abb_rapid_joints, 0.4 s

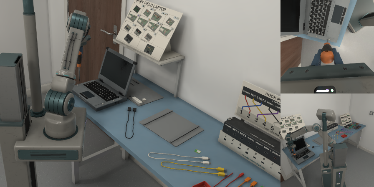R joints -69 34 27 81 -17 71 -47, 101 563 226, 3 -2 -100, -57 -82 0, 31. Torso joints 490. Base. Camera 261 -1290 1013, 11 87 -48, 99 -9 8
MoveAbsJ [-68.9,33.6,27.2,80.5,-17.2,71.2,-46.8], vmax, fine, tool0;
g_MoveTo 31.4;
Set_torso [489.9];
Set_base [0.0,0.0,0.0];

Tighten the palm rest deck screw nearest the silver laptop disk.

MoveAbsJ [-66.3,32.9,32.3,85.0,-20.4,68.5,-65.3], vmax, fine, tool0;
g_MoveTo 21.7;
